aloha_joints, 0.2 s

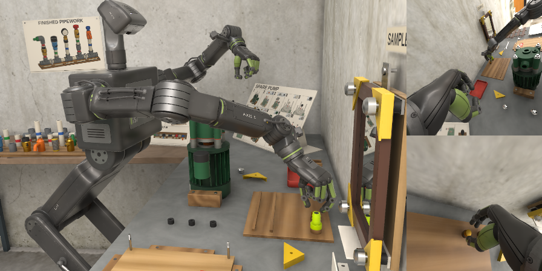R joints 95 14 -119 63 68 -55 80, 667 -108 55, 0 0 -100, 96 -27 0, 28, tips 15 26 124, 24 68 125, 6 68 125, -10 40 66, -22 39 59. L joints 117 86 -82 115 119 -75 4, 371 296 338, 0 -26 -97, -82 55 -15, 8, tips 18 -30 106, 18 -64 108, 6 -44 74, -10 -40 66, -22 -39 60. Torso joints 325. Base. Camera 724 -1033 487, -36 90 -25, 93 36 -5
[2.049, 1.508, -1.433, 1.999, 2.070, -1.309, 0.069, 0.09, 0.018, -0.030, 0.106, 0.018, -0.064, 0.108, 0.006, -0.044, 0.074, -0.010, -0.040, 0.066, -0.022, -0.039, 0.060, 1.664, 0.238, -2.071, 1.106, 1.190, -0.959, 1.399, 0.29, 0.015, 0.026, 0.124, 0.024, 0.068, 0.125, 0.006, 0.068, 0.125, -0.010, 0.040, 0.066, -0.022, 0.039, 0.059, 0.325, 0.000, 0.000, 0.000]

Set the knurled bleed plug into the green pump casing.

[2.046, 1.512, -1.436, 2.002, 2.069, -1.305, 0.066, 0.09, 0.018, -0.030, 0.107, 0.018, -0.064, 0.108, 0.006, -0.044, 0.074, -0.010, -0.040, 0.066, -0.021, -0.039, 0.060, 1.639, 0.248, -2.068, 1.104, 1.174, -0.916, 1.355, 0.29, 0.015, 0.025, 0.124, 0.024, 0.069, 0.125, 0.006, 0.068, 0.125, -0.010, 0.040, 0.066, -0.021, 0.038, 0.058, 0.327, 0.000, 0.000, 0.000]
